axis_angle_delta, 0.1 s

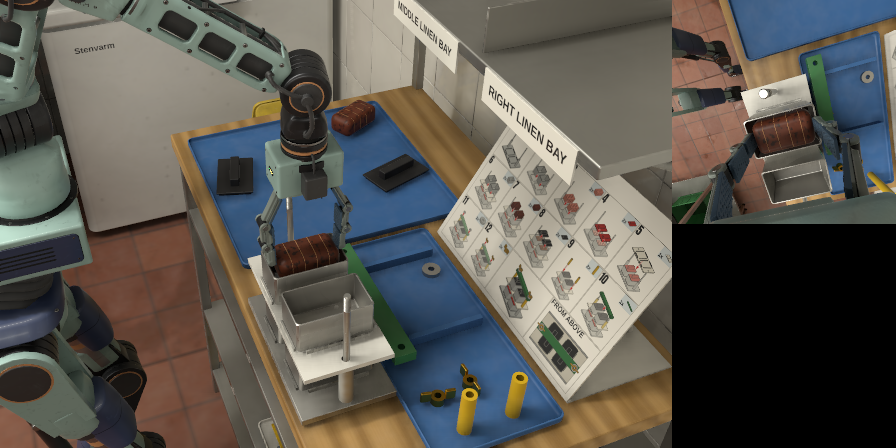R 401 -256 175, 0 4 -100, 100 -1 0, 96. Base. Camera 102 -1122 970, 29 72 -64, 93 -37 0

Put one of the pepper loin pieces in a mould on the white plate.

position: 0.0 0.0 -0.1; rotation: -0.61 -0.61 0.52 0.1; gripper: 11.5
base: 0.0 0.0 0.0
